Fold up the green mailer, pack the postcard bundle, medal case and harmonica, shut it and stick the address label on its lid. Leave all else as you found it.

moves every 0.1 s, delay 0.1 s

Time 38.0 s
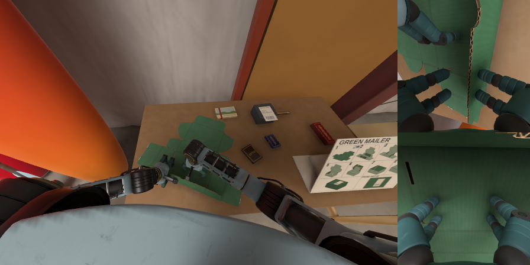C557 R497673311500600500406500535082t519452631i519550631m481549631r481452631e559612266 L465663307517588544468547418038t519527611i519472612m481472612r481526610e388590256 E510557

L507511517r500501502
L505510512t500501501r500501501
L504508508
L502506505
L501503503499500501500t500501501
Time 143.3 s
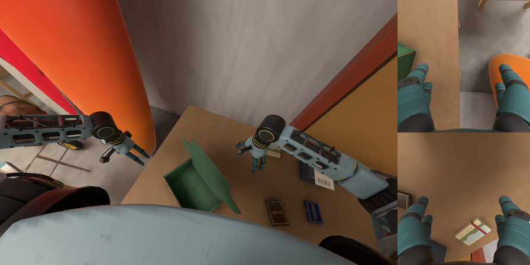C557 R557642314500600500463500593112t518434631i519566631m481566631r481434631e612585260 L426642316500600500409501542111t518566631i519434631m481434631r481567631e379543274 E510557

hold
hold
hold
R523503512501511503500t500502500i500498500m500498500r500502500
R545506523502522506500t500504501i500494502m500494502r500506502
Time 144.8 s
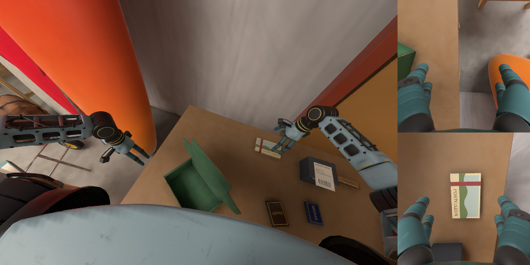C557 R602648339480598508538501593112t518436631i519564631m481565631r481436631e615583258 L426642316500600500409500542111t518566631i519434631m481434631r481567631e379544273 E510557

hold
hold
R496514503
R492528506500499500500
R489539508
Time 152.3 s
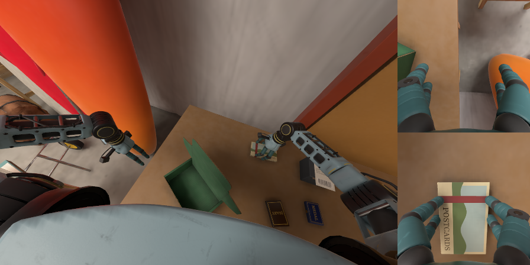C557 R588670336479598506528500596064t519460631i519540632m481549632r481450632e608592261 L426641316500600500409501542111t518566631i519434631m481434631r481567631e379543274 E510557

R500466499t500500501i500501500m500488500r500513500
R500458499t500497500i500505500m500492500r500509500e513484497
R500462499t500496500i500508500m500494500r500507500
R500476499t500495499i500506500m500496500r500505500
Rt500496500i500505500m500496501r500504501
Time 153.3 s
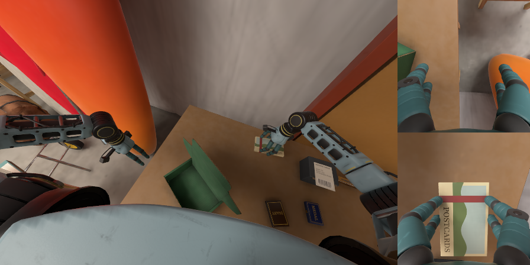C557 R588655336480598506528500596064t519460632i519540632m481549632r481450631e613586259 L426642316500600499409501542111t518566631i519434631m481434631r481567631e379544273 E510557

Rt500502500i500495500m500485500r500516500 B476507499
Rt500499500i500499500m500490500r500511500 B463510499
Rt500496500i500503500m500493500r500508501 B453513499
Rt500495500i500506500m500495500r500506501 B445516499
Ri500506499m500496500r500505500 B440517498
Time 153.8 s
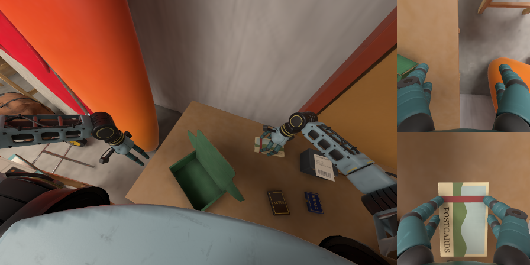C558 R587655335480598505528500596066t519459632i519540632m481550631r481450631e613586257 L425642315500600499409500542111t518566631i519434631m481434631r481567631e378542272 E510557

Ri500504499m500494500r500506500 B438517498
Rm500493500 B439517498
Rm500492499r500507499 B443516498
Rm500491500r500508500 B450514499
Rm500491500r500509500 B459512499
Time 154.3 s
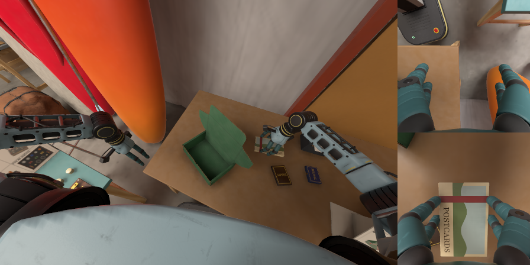C557 R588654336480598506528500596075t519455632i519546632m481550631r481450631e613586260 L426641317500600500409501542111t518566631i519434631m481434631r481567631e379544274 E510557

Rm500490500r500510500 B470509499
Rm500489500r500511500 B483505499
Rm500488500r500512500
Rr500513501
Rm500487501r500514501
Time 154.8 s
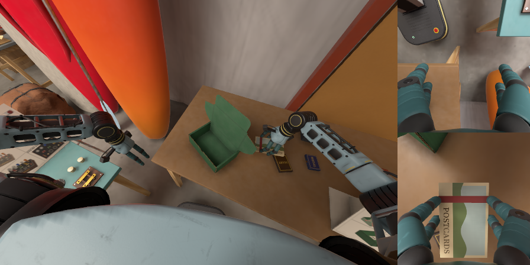C557 R588654337480598506528500596075t519455632i519546632m481550630r481450630e613586261 L426642317501600500409501542111t518566631i519434631m481434631r481567631e380544275 E510557

Rm500486501
Rm500485501r500515501
Rr500516501
Rm500484501
Rm500483500r500517500
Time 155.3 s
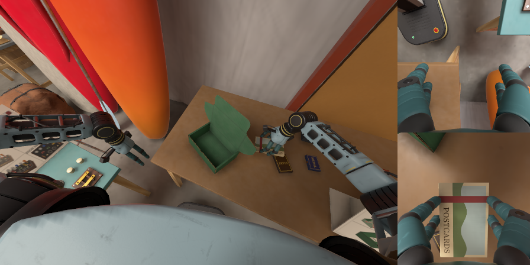C557 R588654336480598506528500596075t519455632i519546632m481550631r481450631e613586259 L426641317500600500409500542111t518566631i519434631m481434631r481567631e379543274 E510557

Rm500482500r500518500
Rm500481500r500519500
hold
Rm500480500r500520500
R501497498501498500500m500479500r500521500
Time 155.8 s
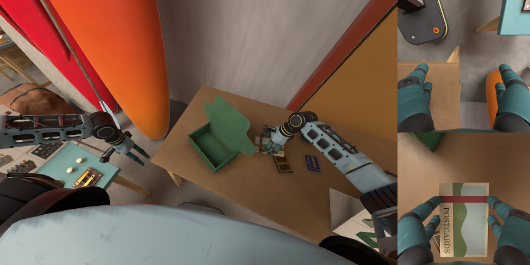C557 R588655336480598506528500596075t519455632i519546632m481550631r481451631e613586259 L426642316500600500409501542111t518566631i519434631m481434631r481567631e379544273 E510557

R506482488505488502500m500478500
R512462477509475505500r500522500
R514447466513464506500m500477499r500523499
R511441460514459506500m500476499r500524499
R503441458514458504500
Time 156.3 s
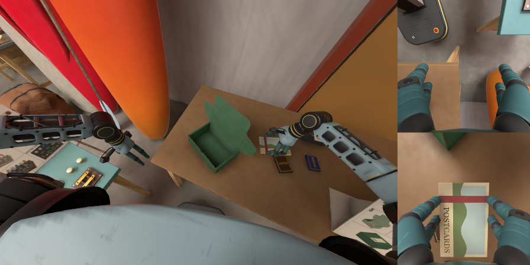C557 R591645330474596509505492600075t519455632i519546632m481549631r481451631e619580250 L426642316500600499409501542111t518566631i519434631m481434631r481567631e379543273 E510557

R495443457513459502500m500475499r500525499
R484447456512460501500m500474499r500526499
R475450456511460499500
R465456456508461498500m500473499r500527499
R458461458506462496500r500528498
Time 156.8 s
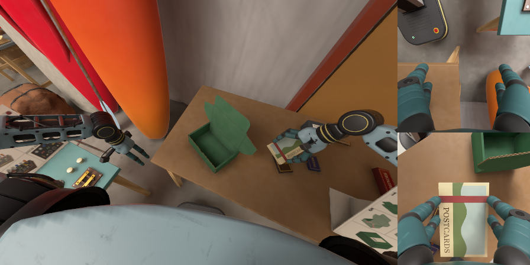C557 R587621312466594510448472581075t519455632i519546632m481549631r481451631e628562234 L426642317500600499409501542111t518566631i519434631m481434631r481567631e379544274 E510557

R449469461504463495500m500472498
R443475466503464493500m500471498r500529498
R437484473501465492500r500530498
R433492480499467491500m500470498e480552565
R431502490498468491500r500531497e465554581
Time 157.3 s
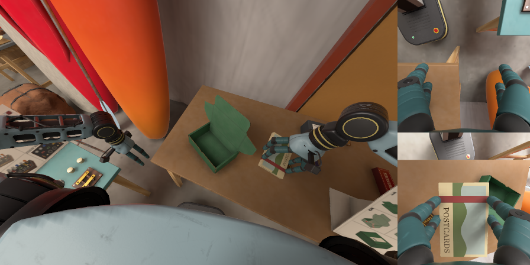C557 R566608297472596500412475540075t519455632i519546632m481549631r481451631e628563237 L426641317500600500409500542111t518566631i519434631m481434631r481567631e379544274 E510557

R431509498497468490500m500469498r500532497e455539588
R434519509496469491500m500468497e449519585
R439526518496470491500r500533497e447501577
R449534528497472492500m500467497e447497563
R458538536498474493500r500534496e446499550
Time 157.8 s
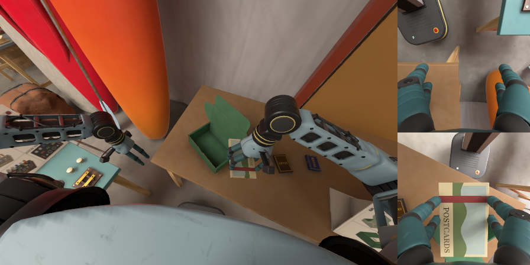C557 R538614297490598485401489496075t519455632i519546631m481549631r481451631e609578272 L426642316500600500409500542111t518566631i519434631m481434631r481567631e379544274 E510557

R468541543499476495500m500466497r500535496e449504537
R476543548499478496500m500465496
R484544551500480497500r500536496
R490544553501481498500r500537495
R496543555502482499500m500464496
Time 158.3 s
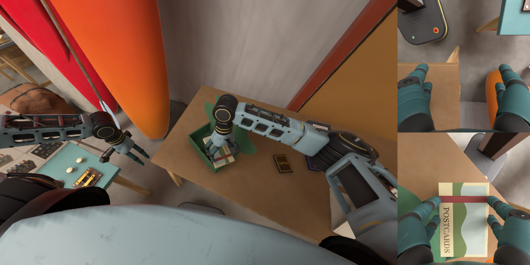C557 R524631315507598479408498460075t519455632i519546631m481549631r481451631e587579289 L426641316500600500409500542111t518566631i519434631m481434631r481567631e379543274 E510557

R501541554502483500500m500463495r500538494
R503529539503488500500
R503515520m500462494r500539494
hold
Rm500461495r500540494
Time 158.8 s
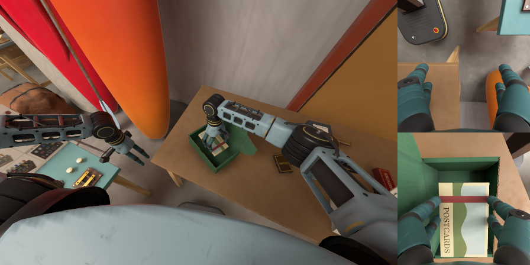C557 R523646334513597482419500441075t519455632i519546631m481549631r481451631e572579293 L426642316500600499409501542111t518566631i519434631m481434631r481567631e380543273 E510557

Rm500460494
Rr500541494
Rm500459493r500541493
hold
R501500499r500542493
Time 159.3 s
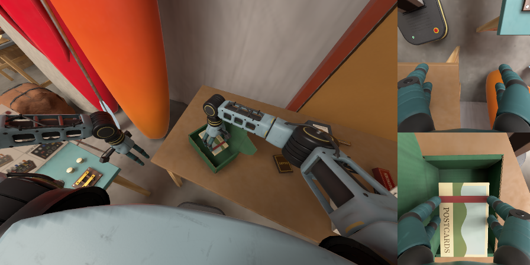C557 R523647335512598483419500441075t519455632i519546631m481549631r481451631e572579293 L426641316500600500409501542111t518566631i519434631m481434631r481567631e379543273 E510557

Rm500458493
Rr500543493
R501499499
Rm500457493
Rr500544493
R501504499
R501514499m500456492
R501525499500499500500r500545492
R501534499m500455492
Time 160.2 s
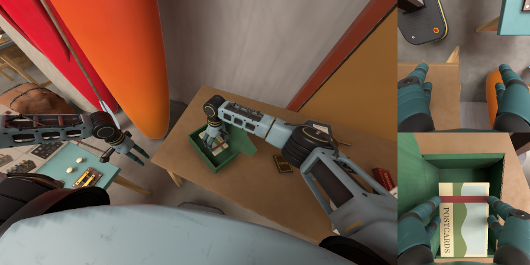C557 R523649335512598483419500441075t519455632i519546631m481549631r481451631e572580293 L426641316500600500409501542111t518566631i519434631m481434631r481567631e379543274 E510557

R501536499
R501536498
R501531498
R501525498
R500520499
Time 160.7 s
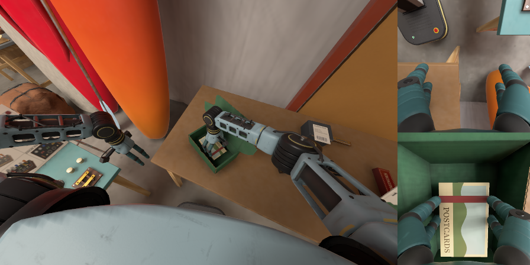C557 R523664335513598483419500441075t519455632i519546631m481549631r481451631e566586291 L426641316500600500409501542111t518566631i519434631m481434631r481567631e379543273 E510557

R501516499
R501512499
hold
R501503499
Ri500499500
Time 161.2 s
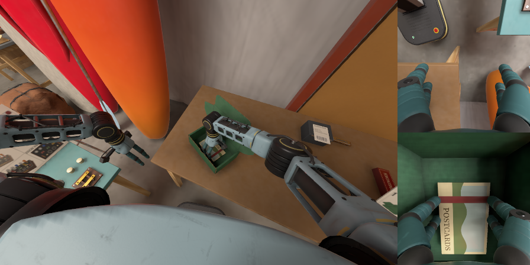C557 R523670335513598483420500441076t519454631i519546631m481549631r481451631e562588290 L426641316500600500409501542111t518566631i519434631m481434631r481567631e379543274 E510557

Rt500500499
hold
Rt500488500i500511500m500464499r500535499
Rt499486500i500513500m500466500r500534500
Rt499487499i500513499m500467500r500533500
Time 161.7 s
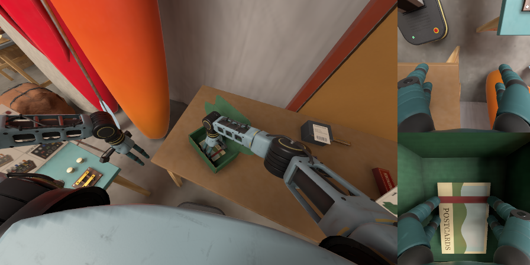C557 R523671335513598483420500441080t519452631i519548631m481549631r481451631e561588290 L426641316500600500409501542111t518566631i519434631m481434631r481567631e379543274 E510557

Rt500497500i500505500m500468500r500532500
Rt500502500i500499500m500470500r500530500
Rm500471500r500529500
Rm500473500r500527500
R501500498m500474499r500526499
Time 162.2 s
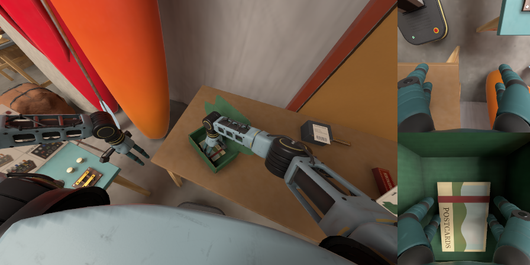C557 R523671335512598484420500441097t518443631i519557631m481549633r481451633e562588290 L426641317500600500409501542111t518566631i519434631m481434631r481567631e379543274 E510557

R501499498m500476500r500525500
Rm500477500r500523500
Rm500479500r500522500
Rm500480500r500520500
Rm500482500r500519500
Rm500483500r500517500
Rm500485499r500516499
Rm500486499r500515499
R502499498m500488499r500513500
Rm500489500r500512500
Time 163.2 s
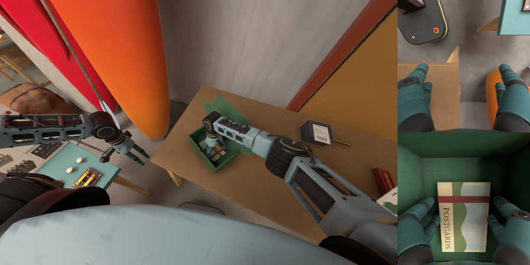C557 R523670335512598483419500441097t518443631i519557631m481550632r481451632e562588290 L426641316500600500409501542111t518566631i519434631m481434631r481567631e379543274 E510557

Rm500490501r500510501
Rm500491501r500509501
Rm500492501r500508501
Rm500494501r500506501
Rm500495501r500505501
Rm500496501r500504501
Rm500497500r500503500
R500498499m500498500r500501500
Rm500499500r500501500
Rm500500501r500499500
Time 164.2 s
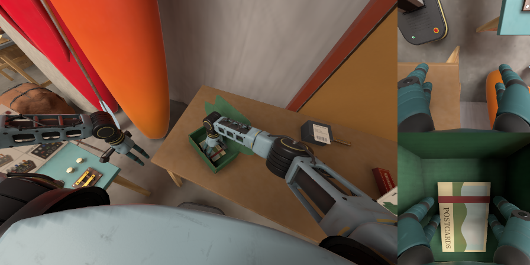C557 R523670335513598483419500441097t518443631i519557631m481551632r481450632e563588290 L426641316500600500409501542111t518566631i519434631m481434631r481567631e379543274 E510557

R501498499m500501500r500498500
Rm500502500r500497499
Rm500503499r500497499
Rm500504499r500496499
hold
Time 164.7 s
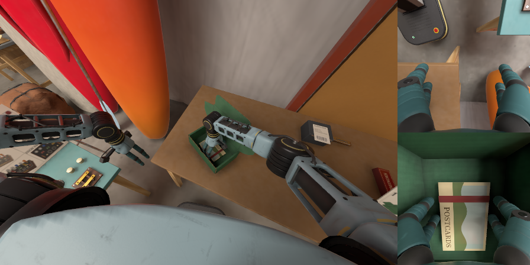C557 R523670335512598483419500441097t518443631i519557631m481553632r481446632e563588290 L426641316500600500409501542111t518566631i519434631m481434631r481567631e379543274 E510557

hold
hold
Rm500501500r500499500
R501498499
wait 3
R501482498t500506500i500495500m500496500r500505500
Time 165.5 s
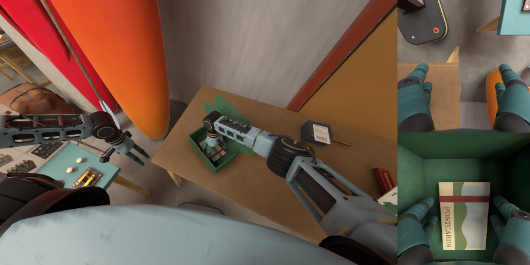C557 R523670335512598483419500441097t518443631i519557631m481556631r481443631e563588290 L426641316500600500409501542111t518566631i519434631m481434631r481567631e379543274 E510557

R500464498i500494500e517485507
R501443499t500506500i500494500m500496500
R501434495t500504500i500495500m500496500r500505500
R503445475503502502500m500495500
R506464450506503503500t500503500i500496500m500497500
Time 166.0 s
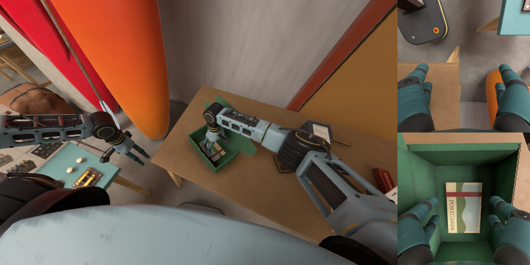C557 R523654335512598484419501441084t518450631i519551631m481552631r481448631e571582292 L426642316500600499409501542111t518566631i519434631m481434631r481567631e379543273 E510557

R511481433508505505500t500507501i500491501m500492501r500508501
R516487427508507506500t500500501i500499500m500498500r500501500
R524490428506509506500e557502464
R532492433504511506500t500497500
R544495442501513506500
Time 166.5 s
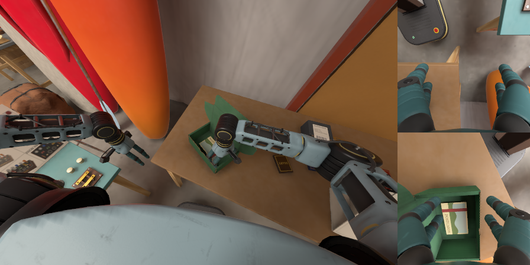C557 R528643310505600496415502447077t518453632i519546631m481547632r481453631e595582282 L426641316500600500409501542111t518566631i519434631m481434631r481567631e379543274 E510557

R554497451499514506500
R564499464498515505500i500501500
R569501476498515504500
R573502488498515503500
R573503497498514502500
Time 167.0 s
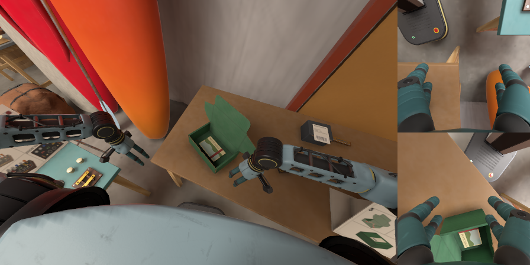C557 R550642292495600498406495466079t518452631i519548631m481548631r481452631e619575257 L426641317501600500409501542111t518566631i519434631m481434631r481567631e379543274 E510557

R574504504499513500500
R573504509500512499500
R573504512501512499500
R572504515502511498500
R571505516503511498500
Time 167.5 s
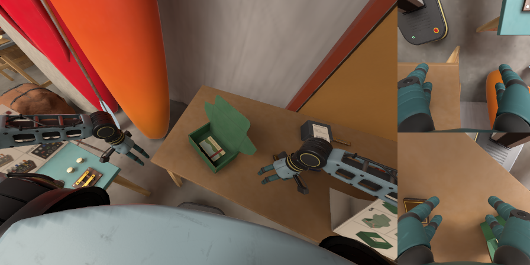C557 R582643294493600498401493485080t518452631i519548631m481548631r481452631e628562236 L426641317500600500409501542111t518566631i519434631m481434631r481567631e379543274 E510557

R570505518504511497500
R570504519505510497500
R570504520506510497500
R569504521507510497500
R569504522507510496500
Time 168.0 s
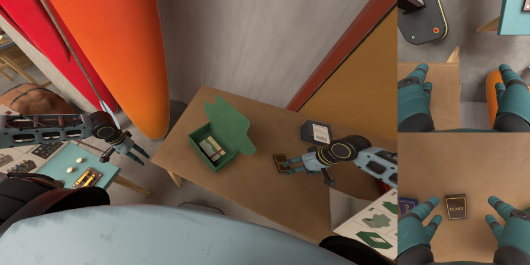C557 R613645302495600504400495500080t518452631i519548631m481548631r481452631e628558231 L426641317500600500409501542111t518566631i519434631m481434631r481567631e379543274 E510557

R568504523508509496500
R568504524508509496500
R568504524509509496500e498509519
R564504522509508496500
R544502516507506497500
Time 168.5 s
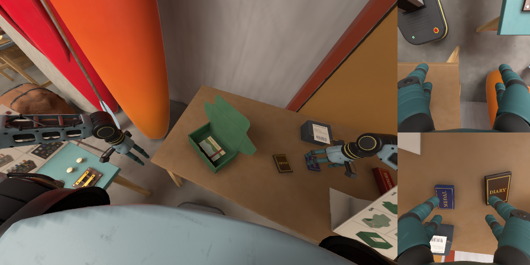C557 R643647312500599515401498514080t518452631i519548631m481548631r481452631e628561236 L426641317500600500409500542111t518566631i519434631m481434631r481567631e379543274 E510557

R522501508
hold
hold
R499499499500500499500
R499502500i500498500m500499500r500501500
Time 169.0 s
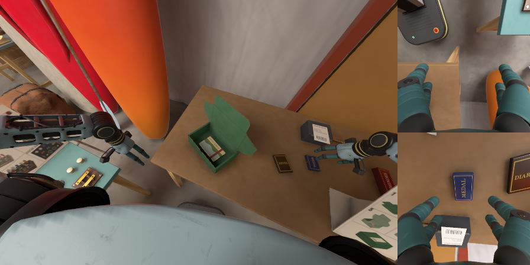C557 R654648316503598521402499519080t518452631i519548631m481548631r481452631e627563240 L426642317500600500409500542111t518566631i519434631m481434631r481567631e379544274 E510557

R500514504t500503500i500493500m500494500r500507500
R501528508t500499500i500499500m500500499r500501500
R503538510t500501500m500501500
R503540511i500503500
R502536509m500501500
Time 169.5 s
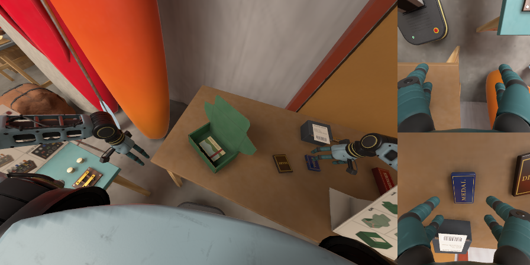C557 R655656319503598520402499519076t518453631i519545631m481546631r481454631e625568245 L426642317500600500409500542111t518566631i519434631m481434631r481567631e379544274 E510557

R501531507
R500527505
R500524504
R499516502
R499508501
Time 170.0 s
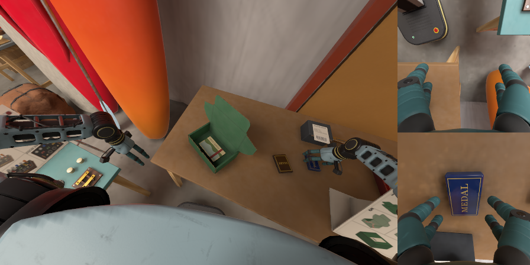C557 R656670322503598520402499519077t518453631i519547631m481547631r481453631e619577254 L426642317500600500409500542111t518566631i519434631m481434631r481567631e379544274 E510557

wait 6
R499499500
hold
hold
Rt500511500i500488500m500488500r500512500
hold
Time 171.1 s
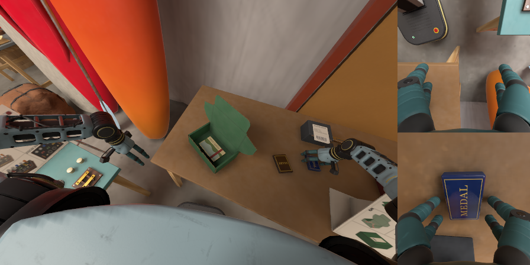C557 R656672323504598520402500519077t518453631i519547631m481547631r481453631e618579256 L426642317500600500409500542111t518566631i519434631m481434631r481567631e379544274 E510557

Rt500511500i500488500m500488500r500511500
Rt500511500i500489500m500489500r500511500
Rt500505499i500493499m500493499r500507499
Rt500509498i500485497m500485497r500515497
Rt500515496i500476494m500476494r500524494
Rt500516497i500475494m500475494r500525494
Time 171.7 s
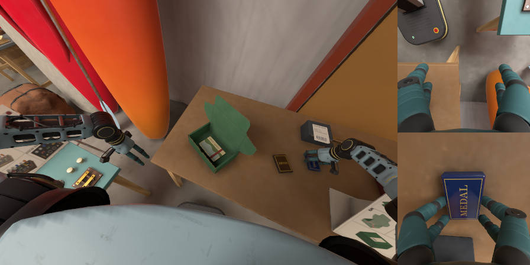C557 R656672323504598520402500519051t518466631i519534631m481534631r481466631e618579256 L426642317500600500409500542111t518566631i519434631m481434631r481567631e379544274 E510557

R499495499
R499489499t500515497
R500481499
R500473499
R500465499
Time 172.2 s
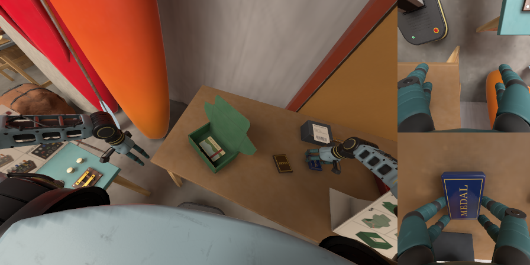C557 R656668323504598520402500519050t518467631i519533631m481533631r481467631e619577254 L426642316500600500409500542111t518566631i519434631m481434631r481567631e379544274 E510557

R499458500e513475485
R499463499
R499476499
hold
hold
